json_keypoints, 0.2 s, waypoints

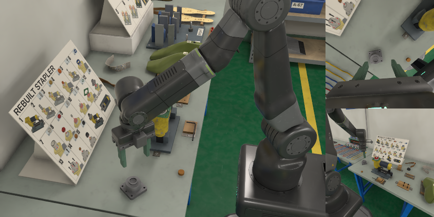R 481 125 915, 0 -1 -100, -70 -71 1, 66. Base. Camera 261 821 1673, 15 -77 -62, -98 -20 1
{"arm": {"points": [481.3, 126.0, 1035.4, 511.4, 156.1, 915.2, 450.7, 94.6, 915.7]}, "base": [0.0, 0.0, 0.000]}

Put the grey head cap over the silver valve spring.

{"arm": {"points": [485.5, 145.8, 1007.6, 512.4, 179.5, 887.6, 457.8, 112.5, 887.7]}}
